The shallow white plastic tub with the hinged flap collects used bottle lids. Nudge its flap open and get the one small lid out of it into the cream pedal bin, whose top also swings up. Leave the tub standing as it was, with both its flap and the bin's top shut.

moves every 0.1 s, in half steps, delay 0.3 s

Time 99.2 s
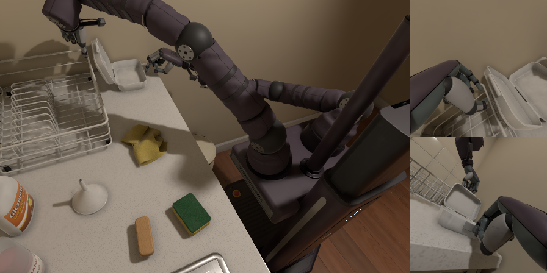C549 R451657476417555490445417502000t521547589i516542640m506535580r491532570l477531562e598679485 L401627455493599516537517409011t515478640i515439641m507465579r491468571l477469563e500581400

L555486519
L557486520
L557484520
L557486520
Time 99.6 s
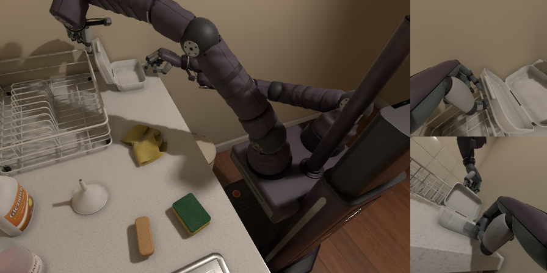C549 R450657476417555490445417502000t521547589i516542641m506535580r491532570l477531562e598679485 L408626457493598516537517409011t515478640i515439641m507465579r491468571l477469563e506574398

L557488520
L556494522
L557498520
L557502520
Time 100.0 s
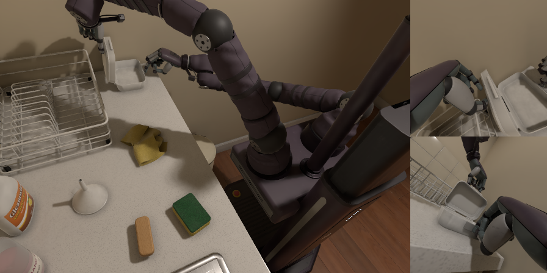C549 R450657476417555490445417502000t521547589i516542641m506535580r491532570l477531562e598679485 L417624461493598516537517409011t515478640i515439641m507465579r491468571l477469563e513569394

L557506520
L554510521
L549512518
L538510513
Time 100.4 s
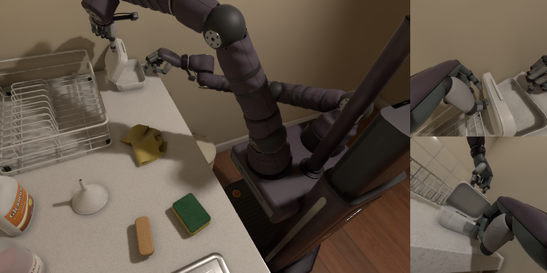C549 R450657476417555490445417502000t521547589i516542641m506535580r491532570l477531562e598679485 L426624465493598516537517409011t515478640i515439641m507465579r491468571l477469563e518565390

L525504507
hold
hold
hold
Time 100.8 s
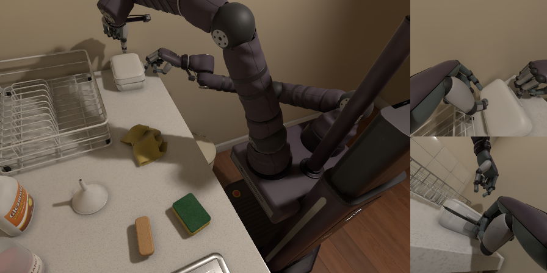C549 R450657476417555490445417502000t521547589i516542641m506535580r491532570l477531562e598679485 L434627468493598516537517409011t515478640i515439641m507465579r491468571l477469563e521563387

hold
hold
hold
R504496500
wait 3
R510494502 L509504504496500498500
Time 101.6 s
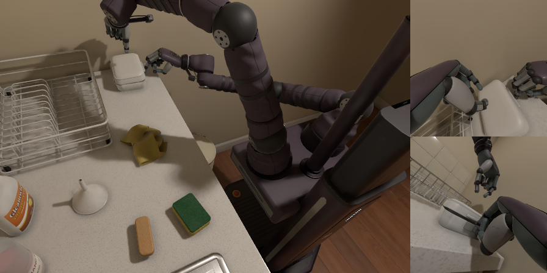C549 R450657476417555490445417502000t521547589i516542641m506535580r491532570l477531562e598679485 L434627468493598516537517409011t515478640i515439641m507465579r491468571l477469563e522563387

R522490506 L515512507493500497500
R543480516 L527528517485500495500
R562474524 L535542520479500493500
R579466530 L535558520481500493500
R588464534 L525564512486500496500
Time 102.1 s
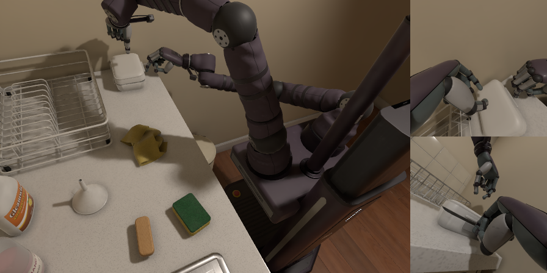C549 R453656477417555490445417502000t521547589i516542641m506535580r491532570l477531562e600679487 L436629469495599512537513408011t515478640i515439641m507465579r491468571l477469563e522563389

R587466531 L515558505
R579468530 L508546502498500499500
R562476522 L504536500
R543482516e541482526 L503530499
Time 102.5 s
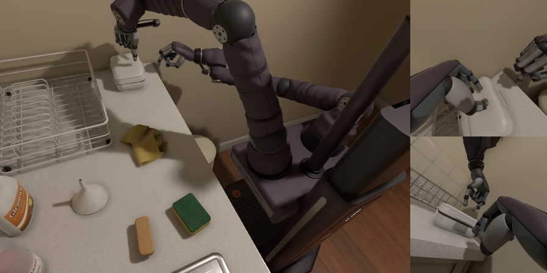C549 R467650482417554490445416502000t521547589i516542641m506535580r491532570l477531562e612678495 L441640471498600503537503407011t515478640i515439641m507465579r491468571l477469563e521564393

R523490506e522486515 L503528499t500499500
Re509490509 L503526499
L503528499
R500500500
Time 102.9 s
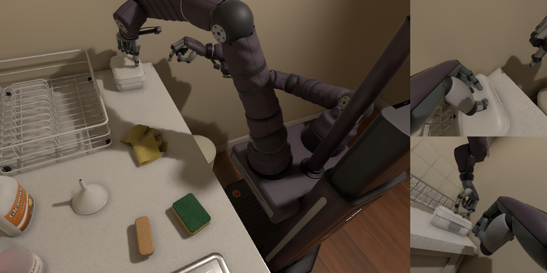C549 R476647486417555490445416502000t521547589i516542641m506535580r491532570l477531562e620676500 L441644471499600503537503407011t515478639i515439641m507465579r491468571l477469563e520564395

Lt499499501
Li499499500
hold
hold
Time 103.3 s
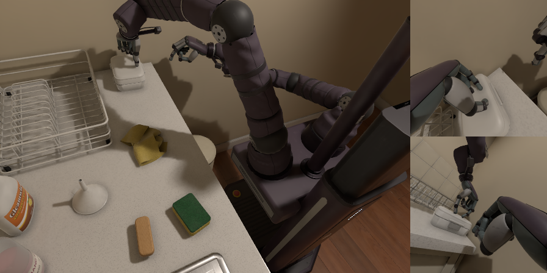C549 R476647486417555490445417502000t521547589i516542641m506535580r491532570l477531562e621675500 L441644472499600502537503407011t515478639i515439641m507465579r491468571l477469563e520564395

Li501502499r500500499
R498498499 Lt500495500i501507498m500500497r500499497l500499498
R496500500 Lt500492499i501509497m500500496r500500496l500499497
Lt501491499i501508498m500500496r500500496l500499497
Lt499502502i499493502m499500503r500500503l500501502
R501498498 Lt499507503m499500503r500500504
Lt499510504m500500503
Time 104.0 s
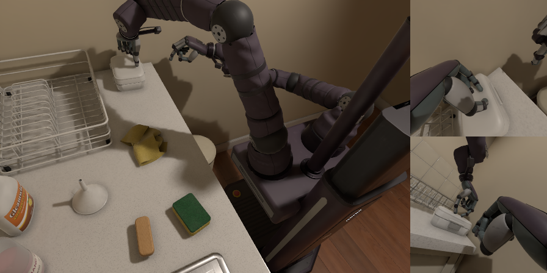C549 R476647486417555490445417502000t521547589i516542641m506535580r491532570l477531562e620675500 L441644471499600502537502407006t516475638i516445638m507465577r491467568l477468561e520565395

Lt498511504i499494502m500500502
L505518498t498512504i499494502
L503508497t499513503
L504490495t499514503
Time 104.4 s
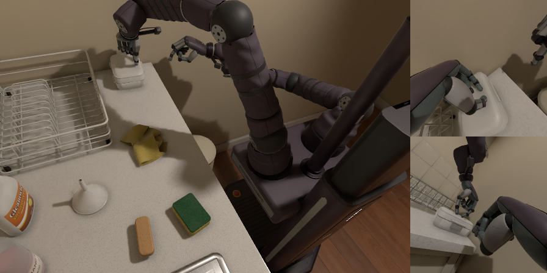C549 R476647486417555490445417502000t521547589i516542641m506535580r491532570l477531562e620675500 L441644472498600503537503407003t516471638i515441640m507465579r491468570l477469563e520565395

L503464493t499515503
L511432494i500501500
L521400497t500499499i500502499
R504496500 L528408497t501493498
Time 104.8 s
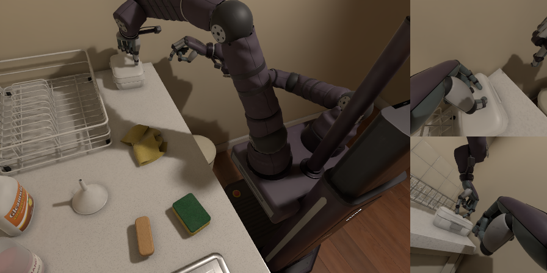C549 R475647486417555490445417502000t521547589i516542641m506535580r491532570l477531562e620675500 L441643472499600502537502407015t514480641i515436641m506465580r491468570l477469563e521564394

L521440497t501492498
hold
Li500501500
hold
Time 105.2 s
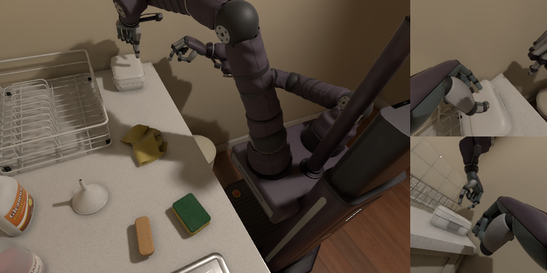C549 R475647486417555490445417502000t521547589i516542641m506535580r491532570l477531562e620675500 L444629471499600503537503407015t515481640i515438640m506465580r491468570l477469563e524562389

hold
L512494497t500513500i500488500
L525486494t500514500i500486500
L549472485
L570458477
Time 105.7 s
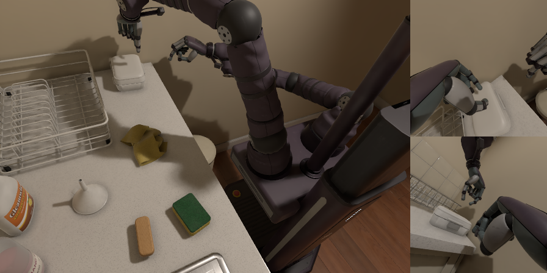C549 R475647486417555490445417502000t521547589i516542641m506535580r491532570l477531562e620675500 L444628471499600503537503407012t515478640i515438641m506465580r491468570l477469563e524562389

L592446472
L603440468
L602442470
L590448471
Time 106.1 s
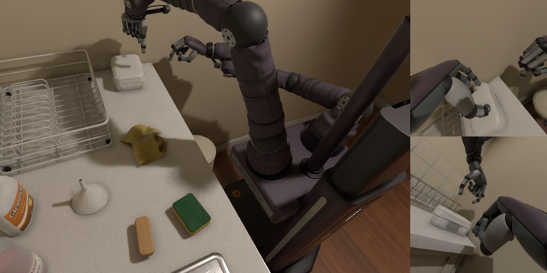C549 R475647486417555490445417502000t521547589i516542641m506535580r491532570l477531562e620675500 L451624469499600503537503407032t515491640i515424641m506465580r491468570l477469563e527560382

L570460477e505510436
L549472485
L527484490
hold
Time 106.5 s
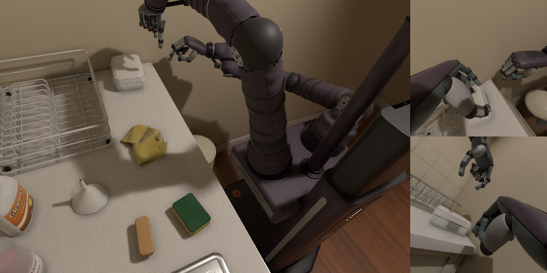C549 R475647486417555490445417502000t521547589i516542641m506535580r491532570l477531562e620675500 L467615464498600503537504407032t515492640i515424641m506465580r491468570l477469563e531560363

hold
L504498500
hold
hold
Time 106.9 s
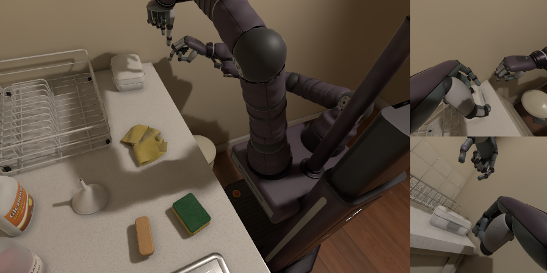C549 R475647486417555490445417502000t521547589i516542641m506535580r491532570l477531562e620675500 L473611462499600503537503407032t515492640i515424641m506465580r491468570l477469563e531561358

hold
hold
hold
hold
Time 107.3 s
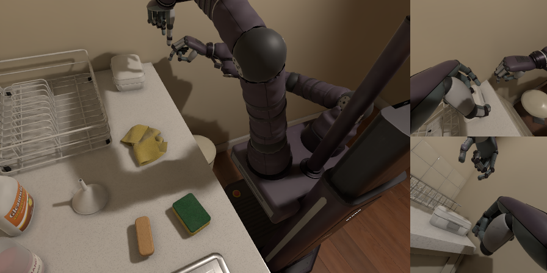C549 R475647486417555490445417502000t521547589i516542641m506535580r491532570l477531562e620675500 L473611462499600503537503407032t515492640i515424641m506465580r491468570l477469563e531561358

hold
hold
L503498499
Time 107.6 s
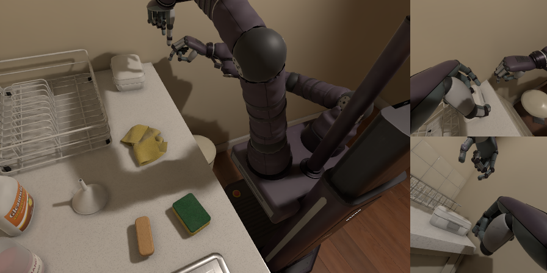C549 R475647486417555490445417502000t521547589i516542641m506535580r491532570l477531562e620675500 L473611462499600503537503407032t515492640i515424641m506465580r491468570l477469563e531561358

done
